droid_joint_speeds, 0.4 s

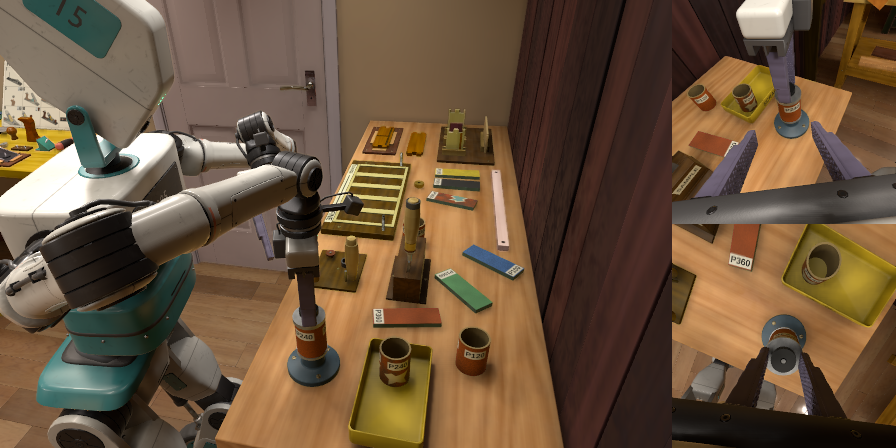R joints 128 30 -114 103 -58 81 54, 424 -122 143, 0 0 -100, 15 -99 0, 42. L joints 67 38 -45 136 -102 80 24, 380 1 186, 33 -67 -67, -90 -44 0, 76. Torso joints 329. Base. Camera 538 -739 705, -8 84 -53, 100 7 -4

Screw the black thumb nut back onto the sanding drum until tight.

[0.00, 0.00, 0.01, 0.00, 0.00, 0.01, -0.04, 0.98, 0.00, 0.00, 0.00, 0.00, 0.00, 0.00, 0.00, 0.40, 0.000, 0.000, 0.000, 0.000]
